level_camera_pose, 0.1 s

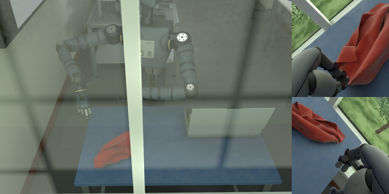R -360 1125 1323, 0 100 0, 32 0 -95, 40, tips 15 19 124, 24 74 125, 6 74 125, -10 40 67, -21 39 59. L -89 1191 1252, 0 100 2, -1 -2 100, 0, tips 12 -40 125, 23 -45 124, 7 -49 126, -10 -43 56, -22 -42 51. Base. Camera 1272, -1 60 80, 100 2 0
R410781581500600500532500405040t500500500i500500500m500500500r500500500l500500500 L478798563500600502499498600000t500500500i500500500m500500500r500500500l500500500 B500500500

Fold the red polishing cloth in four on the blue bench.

R411782580500600500532500405040l500500499 L483797565501600501506499600000t506470486i496512494m497515491
